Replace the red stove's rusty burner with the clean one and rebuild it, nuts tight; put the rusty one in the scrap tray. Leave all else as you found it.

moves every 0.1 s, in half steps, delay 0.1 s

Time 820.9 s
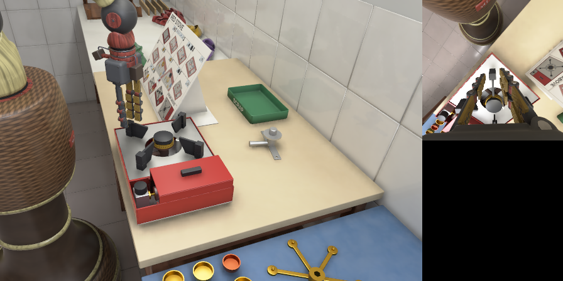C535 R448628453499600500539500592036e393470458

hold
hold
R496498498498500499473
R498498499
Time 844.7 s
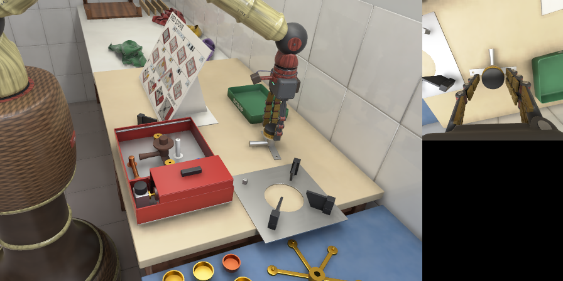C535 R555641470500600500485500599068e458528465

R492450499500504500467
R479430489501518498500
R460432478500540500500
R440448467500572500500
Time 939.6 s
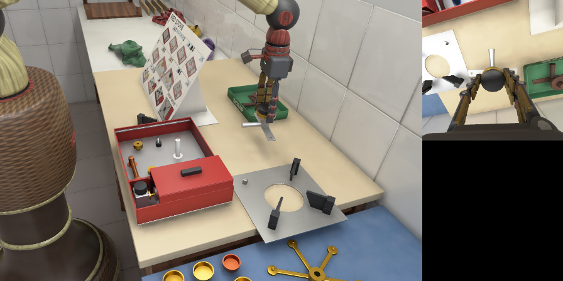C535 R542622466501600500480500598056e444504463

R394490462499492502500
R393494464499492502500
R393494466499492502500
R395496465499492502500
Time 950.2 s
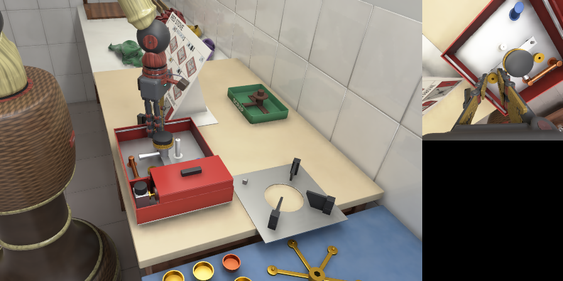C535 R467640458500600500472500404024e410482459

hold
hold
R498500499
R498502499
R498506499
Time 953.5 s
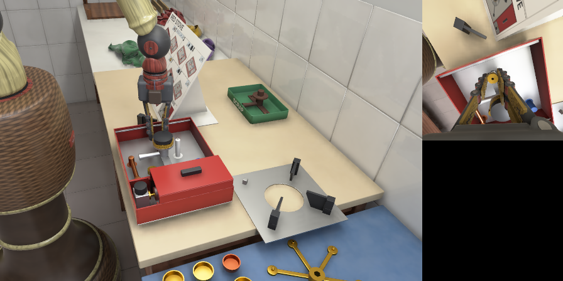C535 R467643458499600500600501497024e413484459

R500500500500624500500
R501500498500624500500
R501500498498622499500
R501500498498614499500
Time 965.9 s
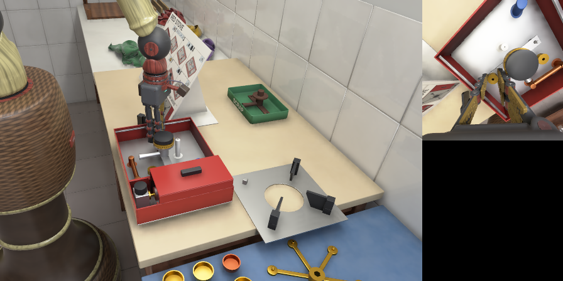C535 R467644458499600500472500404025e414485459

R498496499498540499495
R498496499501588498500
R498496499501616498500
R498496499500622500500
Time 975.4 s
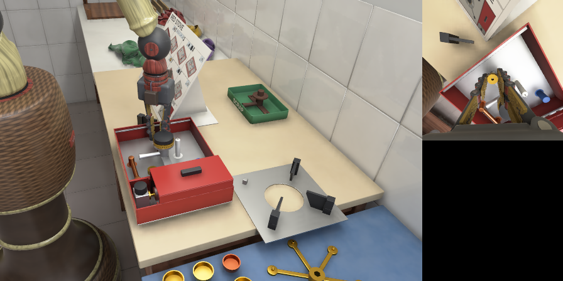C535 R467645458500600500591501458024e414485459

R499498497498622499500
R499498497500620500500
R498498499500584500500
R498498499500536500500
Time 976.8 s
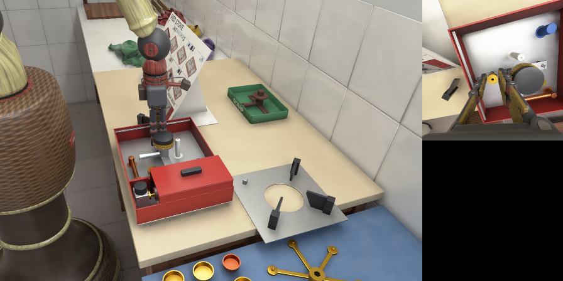C535 R467645458500600500521500402030e414485459

R498498499500404500500
R498498499500390500500
R498498499500388500500
R498496499501386498500
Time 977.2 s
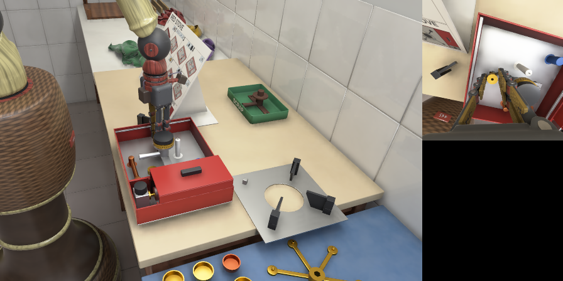C535 R467645458500600500570500429030e414485459

R498496499500386500500
R498496499500386500500
R498498499500386500500
R498498499500388500500
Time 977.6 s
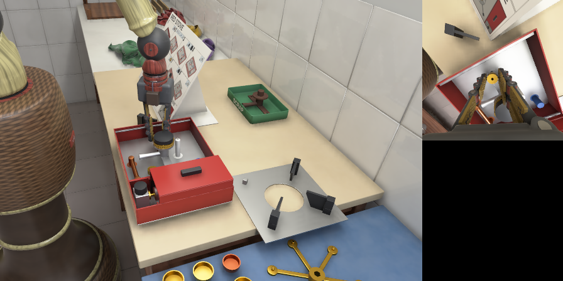C535 R467645458500600500600500503030e414485459

R498498499500388500500
R498496499500386500500
R498496499500386500500
R498496499500386500500
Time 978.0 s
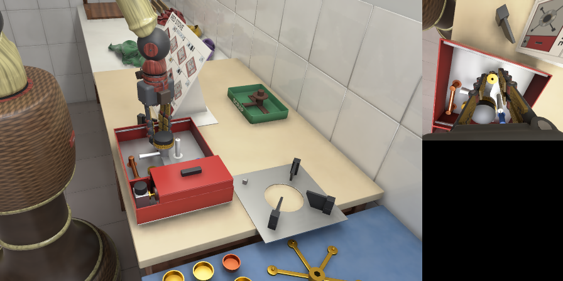C535 R467645458500600500558500582030e414485459

R498498499500388500500
R498498499500388500500
R498498499500404500486
R498496499500444500500
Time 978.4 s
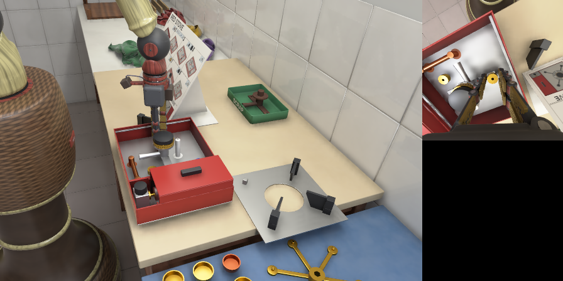C535 R467645458500600500481500598030e414485459

hold
hold
hold
hold
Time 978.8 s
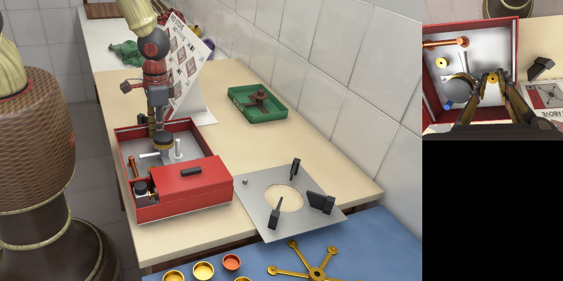C535 R467645458500600500466500594026e414485459

hold
hold
R498498499500516500500
R498498499500558500490
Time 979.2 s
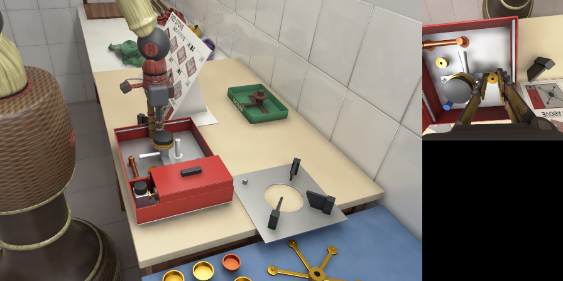C535 R467645458500600500466500594024e414485459

R498498499500596500500
R498498499500610500500
R498498499500612500500
R498498499500614500500
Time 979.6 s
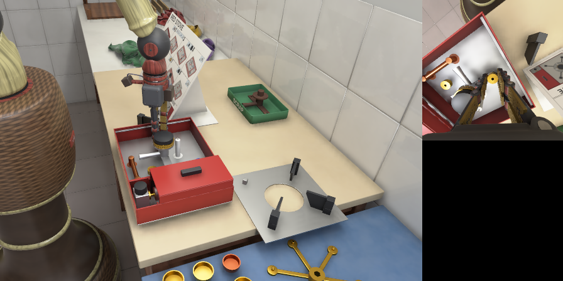C535 R467645458500600500532500595024e414485459

R498498499500614500500
R500498500500612500500
R500498500500612500500
R500498500500612500500
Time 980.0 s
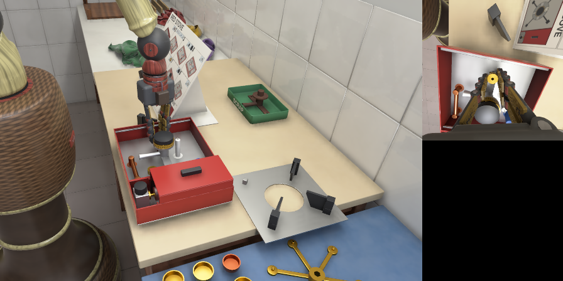C535 R467645457500600500591500541024e414485459

R500498500500612500500
R500498500500614500500
R501498498500598500500
R499498497500556500500
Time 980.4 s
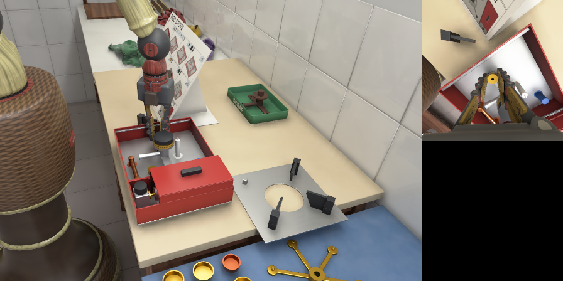C535 R467645458500600500593500463024e414485459

R499498497
hold
hold
R499498497500504500510
R499498497500504500508
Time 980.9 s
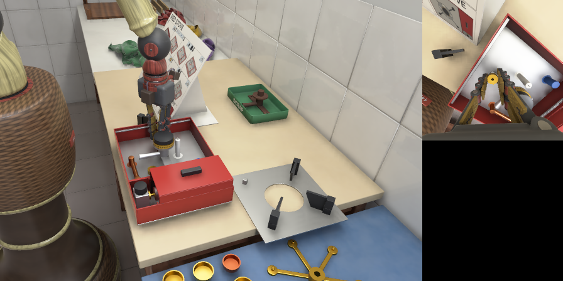C535 R467645458500600500587500450024e414485459

hold
hold
hold
hold
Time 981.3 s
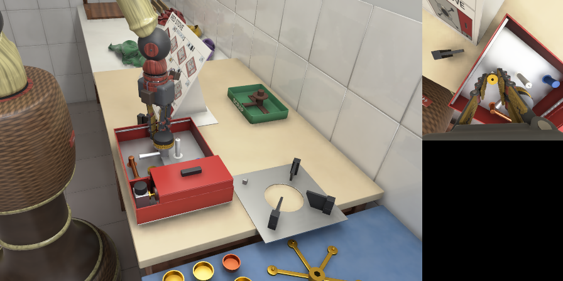C535 R467645458500600500586500449032e414485459

hold
hold
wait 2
R498476499
R498452499
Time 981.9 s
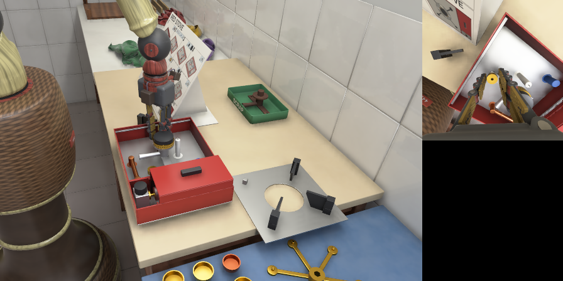C535 R467645457499600500586501449032e413484459

R498422499
R496412498500494500504
R498426490500464500500
R498456479500430500500
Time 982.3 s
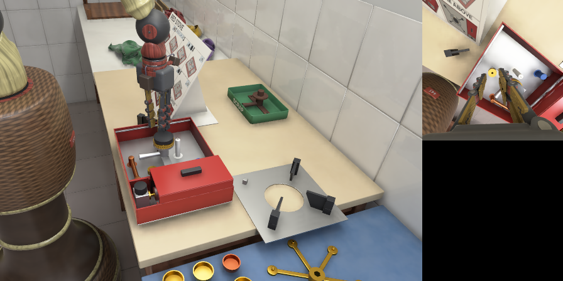C535 R467631457500600500587500450032e405477459

R499482471500408500500
R500494470499398502500
R500498470499394502500
R498498469500392500500
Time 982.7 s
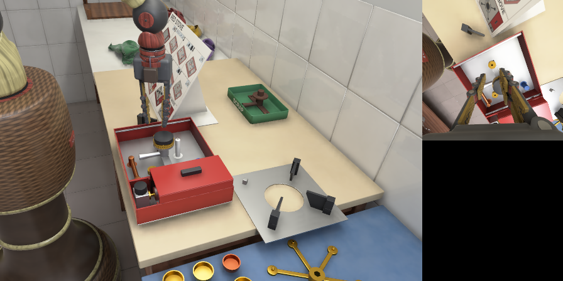C535 R467626452500600500598500518036e402475457

R497496468500392500500
R497496468500392500500
R498498469498392499500
R500498470498392499500
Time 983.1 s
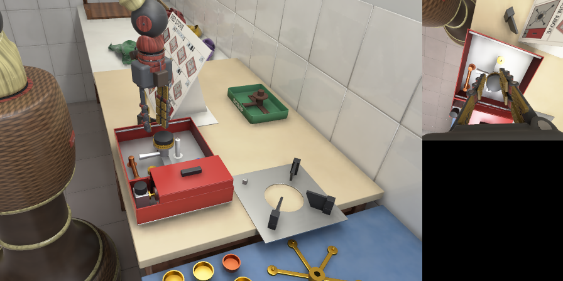C535 R467626445500600501558500582036e402475454

R500496470500392500500
R498496469500392500500
R498498469498392499500
R498498471498392499500
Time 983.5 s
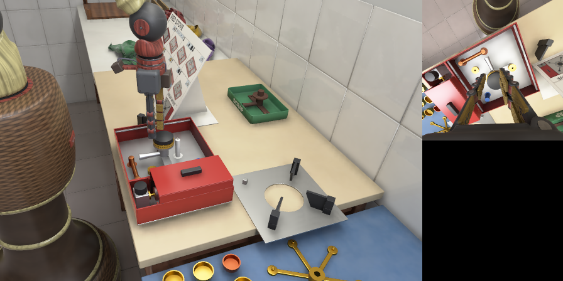C535 R467626439500600500483500599036e402476451

R498496471500392500500
R498496471500392500500
R498498471500392500500
R497500472498392499500
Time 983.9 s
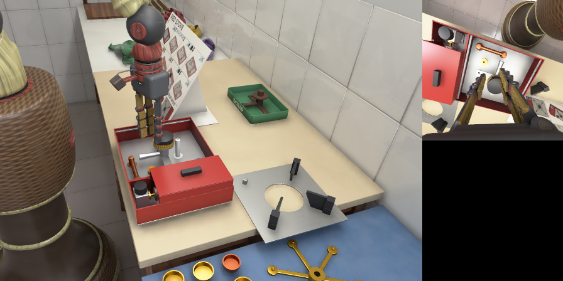C535 R468626432500600501419500558036e403476448

R498504475498392499500
R499506478498394499500
R499514478500410500500
R499524478500430500500
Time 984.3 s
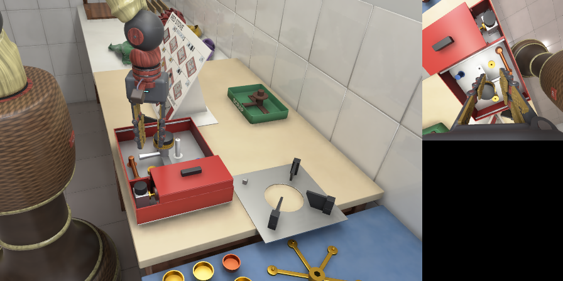C535 R468627428500600500400500494036e403477447

R498534484500460500500
R497534492
R497520497499498497500
hold
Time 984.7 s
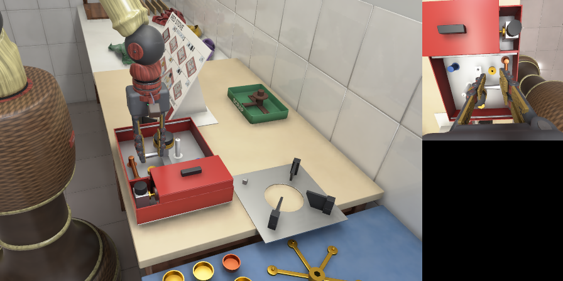C535 R468635424499600500407500462036e408481443

hold
hold
hold
hold
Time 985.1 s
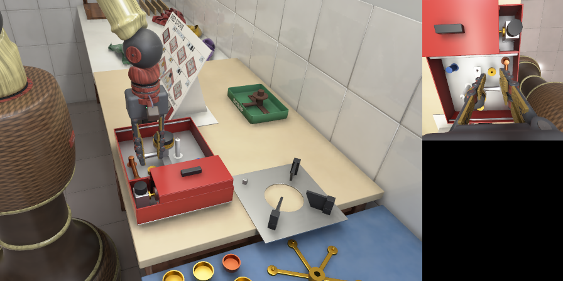C535 R468635424500600500408500462036e408481443

R498496504
hold
hold
hold
R499514502
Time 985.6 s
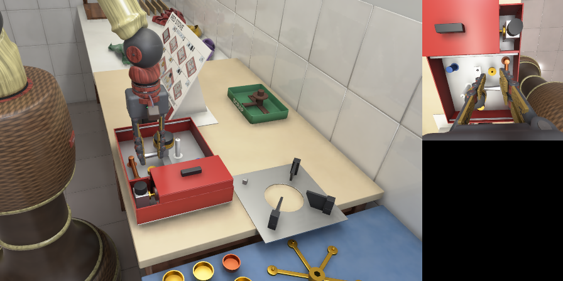C535 R468635424500600500408500462036e408481444

R498530504
R498546504
R499548502500500500500
R497544501
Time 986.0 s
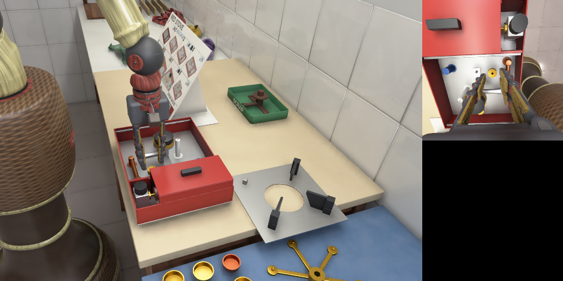C535 R468642425500600500408500462036e414486442

R497530501
R497514501
hold
hold
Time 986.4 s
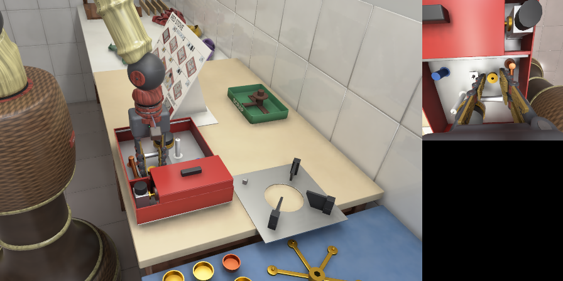C535 R468648425500600500408500462036e416489441

R497496501500500500481
hold
hold
hold
hold
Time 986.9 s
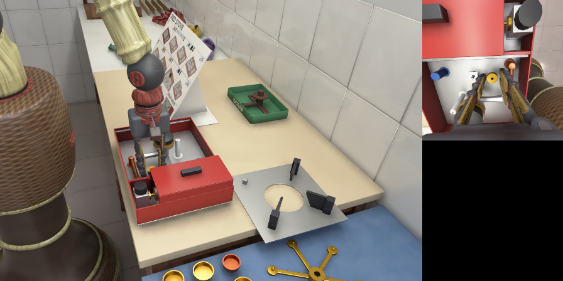C535 R468648424500600500408500462036e416489441

hold
hold
hold
hold
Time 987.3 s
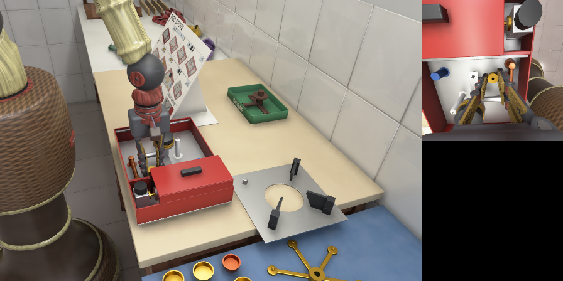C535 R468648425500600500408500462025e416489441

hold
R499496502500500500490
hold
hold
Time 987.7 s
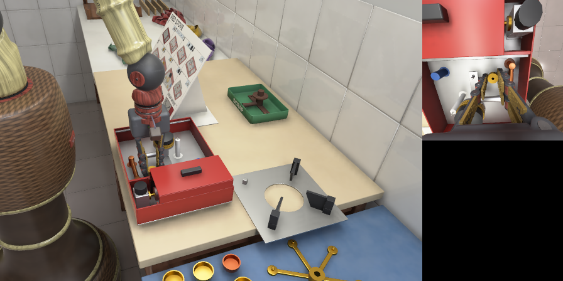C535 R468648425500600500407500462024e416489441

hold
hold
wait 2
R497478501
R497460501
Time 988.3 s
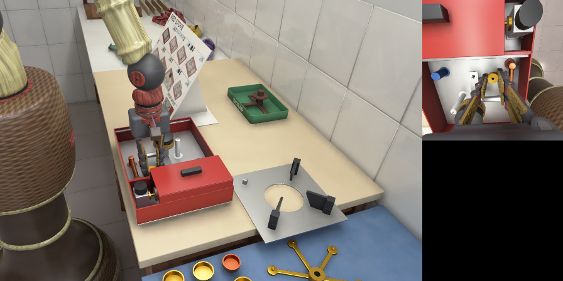C535 R468648425500600500408500462024e416489441

R505448502498494499500
R513450506500486500500
R525462509500460500500
R535478511500432500500
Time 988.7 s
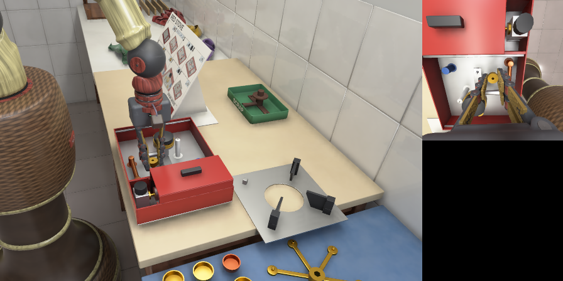C535 R470639425500600500411500455024e412484443

R541490511500422500500
R538498512500428500500
R526508509501450498500
R513514506501474498500
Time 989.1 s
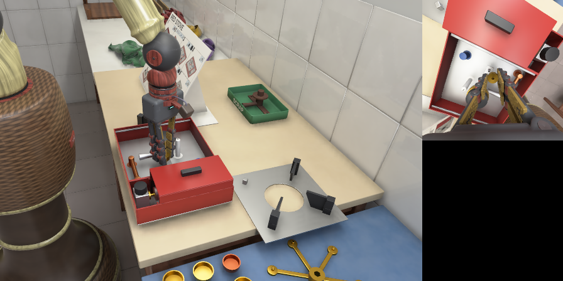C535 R477637427500600500441500419024e415485444

hold
R499500502500498500500
hold
hold
